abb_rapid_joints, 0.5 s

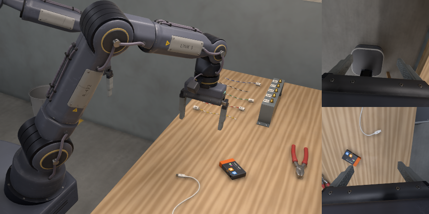R joints 28 13 -6 83 -16 74 -30, 386 -500 164, 0 0 -100, 0 100 0, 110. L joints -43 44 -3 78 -14 71 47, 438 -83 136, 0 0 -100, 0 -100 0, 110. Torso joints 428. Camera -456 -742 689, 80 35 -49, 43 -90 5
T_ROB_R: MoveAbsJ [28.0,12.7,-5.7,83.1,-16.1,73.5,-30.4], vmax, fine, tool0;
T_ROB_R: g_MoveTo 110.0;
T_ROB_L: MoveAbsJ [-42.7,44.5,-2.8,78.3,-14.0,71.1,46.7], vmax, fine, tool0;
T_ROB_L: g_MoveTo 110.0;
Set_torso [428.4];

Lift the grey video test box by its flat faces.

T_ROB_R: MoveAbsJ [31.7,21.0,-10.2,74.0,-11.9,72.6,-16.9], vmax, fine, tool0;
T_ROB_L: MoveAbsJ [-42.7,44.5,-2.8,78.2,-13.9,71.2,46.7], vmax, fine, tool0;
